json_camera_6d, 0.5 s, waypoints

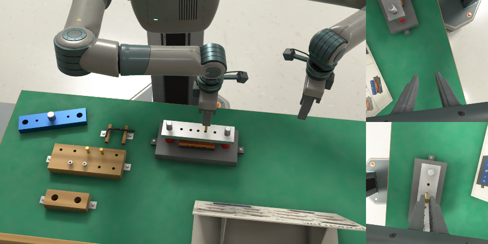R 71 -7 1336, 0 56 83, -12 82 -56, 10. L 350 -38 1304, 0 56 83, 28 -80 53, 41. Base. Camera 2117, 0 -56 -83
{"right": {"position": [0.071, -0.007, 1.336], "rotation": [0.993, 0.098, -0.063, -0.116, 0.824, -0.555], "gripper": 0.010}, "left": {"position": [0.350, -0.038, 1.304], "rotation": [-0.959, -0.235, 0.157, 0.282, -0.797, 0.534], "gripper": 0.041}, "base": [0.000, 0.000, 0.000]}

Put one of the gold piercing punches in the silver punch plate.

{"right": {"position": [0.071, -0.001, 1.345], "rotation": [0.993, 0.098, -0.063, -0.116, 0.824, -0.555], "gripper": 0.000}, "left": {"position": [0.350, -0.038, 1.304], "rotation": [-0.959, -0.235, 0.157, 0.282, -0.797, 0.534], "gripper": 0.041}, "base": [0.000, 0.000, 0.000]}
